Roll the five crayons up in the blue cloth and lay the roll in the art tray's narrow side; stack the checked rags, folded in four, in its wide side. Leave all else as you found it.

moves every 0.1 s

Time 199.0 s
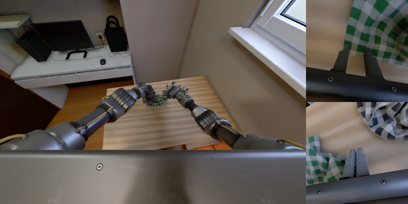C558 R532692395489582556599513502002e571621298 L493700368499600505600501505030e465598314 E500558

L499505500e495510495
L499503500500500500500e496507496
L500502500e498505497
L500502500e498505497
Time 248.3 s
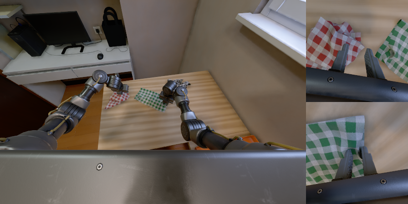C558 R526682360497600501590503456019e551626290 L443664379502591540600501493033e402609303 E500558

R498493500
R497493501500500500516
R495495502
R493498503500500500518
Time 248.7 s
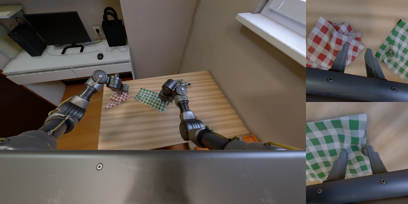C558 R525679360497600501590503456040e549626290 L443664379502591540600501493033e402609303 E500558

R492499503
R492499503
hold
R499500501500500499500
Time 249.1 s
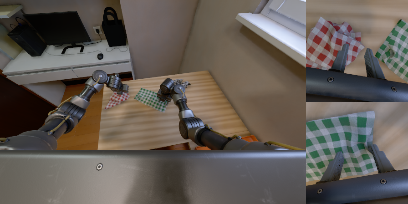C558 R522679361497600501590503456056e549625291 L443664379502591540600501493033e402609303 E500558

R500500500
hold
hold
R504503504
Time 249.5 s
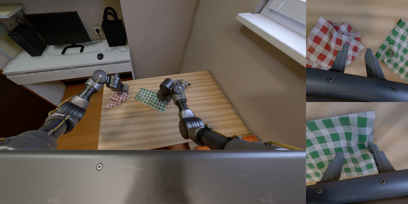C558 R522679362498600501590502456056e549625292 L443664379502591540600501493033e402609303 E500558

R507507508
R506508508
R502507504
R500506501
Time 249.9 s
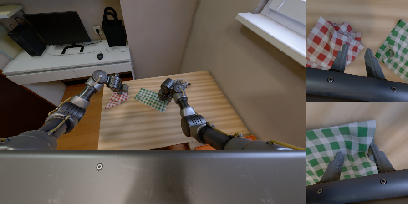C558 R524682364498600501590502456056e551623294 L443664379502592540600501493033e402609303 E500558

R499505500
R499503500
R500502500
R500503500
R499503500500500500496
